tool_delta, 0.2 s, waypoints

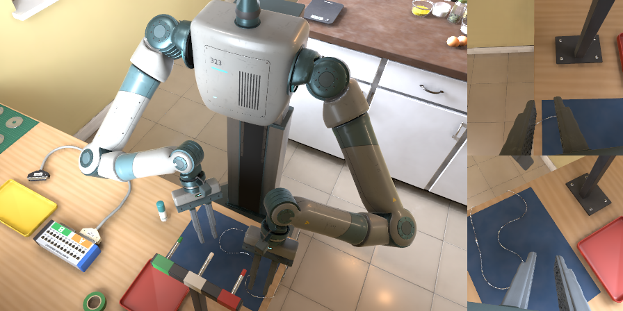R -73 961 497, 18 89 -41, -92 0 -39, 29. L 70 960 348, -17 90 -39, -93 -1 37, 29. Camera 1091, 0 77 64, 100 0 0

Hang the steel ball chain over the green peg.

R467477545496491507500 L455530538502492498500
